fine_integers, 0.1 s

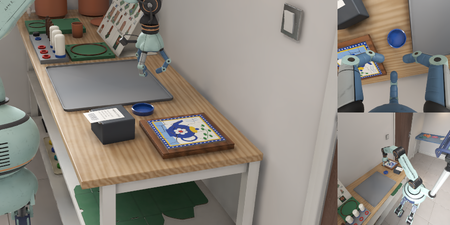R -161 -551 155, 2 -1 -100, 72 -70 2, 44, tips 0 -31 133, 26 15 133, -26 16 132. Base. Camera -1803 6 813, 85 -33 -42, -34 -94 4
-16138,-55068,15519,28806,12149,288,4431,0,-3062,13285,2562,1484,13251,-2594,1552,13234,0,0,0

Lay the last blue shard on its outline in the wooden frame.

-14769,-55264,15519,28686,12692,70,4452,0,-3056,13285,2591,1491,13263,-2603,1561,13226,-26,-1,0
